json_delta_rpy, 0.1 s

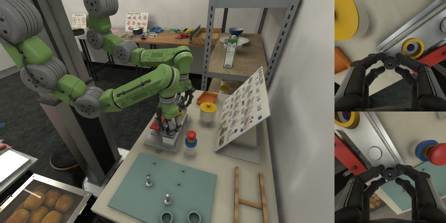R 480 -44 120, -1 0 -100, 85 -53 -1, 23, tips 18 -20 146, 18 20 147, -18 20 147, -18 -20 147. L 480 152 119, 0 0 -100, -61 -79 0, 22, tips 19 19 147, 18 -19 147, -18 -20 146, -18 19 147. Camera 682 -530 633, -31 72 -62, 93 35 -5

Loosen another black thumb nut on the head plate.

{"right": {"position": {"x": -0.1, "y": 0.3, "z": 0.2}, "grip": 0.12, "thumb": {"thumb_x": 0.0, "thumb_y": 2.0, "thumb_z": 0.0}, "index": {"index_x": 0.0, "index_y": -2.3, "index_z": 0.0}, "middle": {"middle_x": 0.0, "middle_y": -2.5, "middle_z": 0.0}, "ring": {"ring_x": 0.0, "ring_y": 2.5, "ring_z": 0.0}}, "left": {"grip": 0.11, "thumb": {"thumb_x": 0.0, "thumb_y": -2.5, "thumb_z": 0.0}, "index": {"index_x": 0.0, "index_y": 2.4, "index_z": 0.0}, "middle": {"middle_x": 0.0, "middle_y": 2.5, "middle_z": 0.0}, "ring": {"ring_x": 0.0, "ring_y": -2.4, "ring_z": 0.0}}}
